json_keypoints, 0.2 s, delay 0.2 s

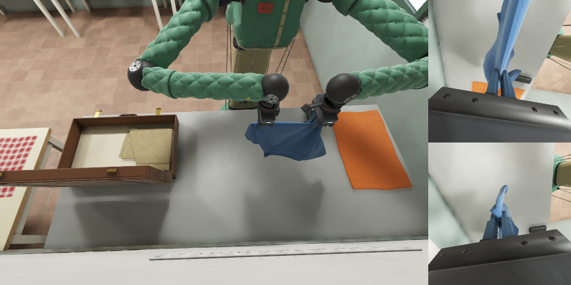R 691 -105 1212, 0 0 -100, -100 2 0, 10. L 698 100 1211, 0 0 -100, -100 2 0, 7. Base. Camera 1096 -283 1894, -44 -1 -90, 2 100 -2
{"right": {"points": [691.4, -105.0, 1331.8, 706.3, -105.7, 1211.8, 676.4, -105.1, 1211.8]}, "left": {"points": [698.1, 100.0, 1331.4, 684.0, 99.8, 1211.5, 711.1, 99.3, 1211.3]}, "base": [0.0, 0.0, 0.000]}

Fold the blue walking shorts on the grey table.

{"right": {"points": [691.6, -105.0, 1332.0, 704.2, -105.7, 1212.0, 679.0, -105.2, 1212.0]}, "left": {"points": [697.7, 99.2, 1332.8, 683.9, 99.1, 1212.9, 710.4, 98.6, 1212.8]}, "base": [0.2, 0.0, 0.000]}
